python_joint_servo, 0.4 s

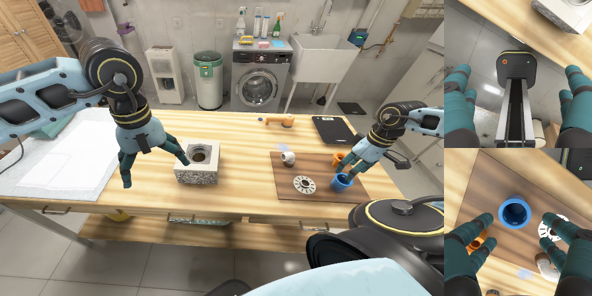R joints 51 125 -77 108 -74 66 72, 231 -585 126, 0 1 -100, 0 100 1, 59, tips 19 -38 131, 19 38 131, -19 38 131, -19 -38 131. L joints 105 15 -85 94 -75 97 -10, 411 -14 276, 0 0 -100, 0 -100 0, 112, tips 19 66 131, 19 -66 131, -19 -66 131, -19 66 131. Torso joints 691. Base. Camera 124 -40 592, 62 -31 -72, -46 -89 0
right.servo_j([0.891, 2.174, -1.335, 1.887, -1.292, 1.145, 1.265])
right.gripper.move(0.059)
right.move_thumb(0.019, -0.038, 0.131)
right.move_index(0.019, 0.038, 0.131)
right.move_middle(-0.019, 0.038, 0.131)
right.move_ring(-0.019, -0.038, 0.131)
left.servo_j([1.833, 0.263, -1.491, 1.637, -1.307, 1.697, -0.169])
left.gripper.move(0.112)
left.move_thumb(0.019, 0.066, 0.131)
left.move_index(0.019, -0.066, 0.131)
left.move_middle(-0.019, -0.066, 0.131)
left.move_ring(-0.019, 0.066, 0.131)
torso.move(0.691)
base.move(0.000, 0.000, 0.000)

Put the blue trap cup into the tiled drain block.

right.servo_j([0.877, 2.136, -1.395, 1.858, -1.321, 1.073, 1.260])
right.gripper.move(0.060)
right.move_ring(-0.019, -0.037, 0.131)
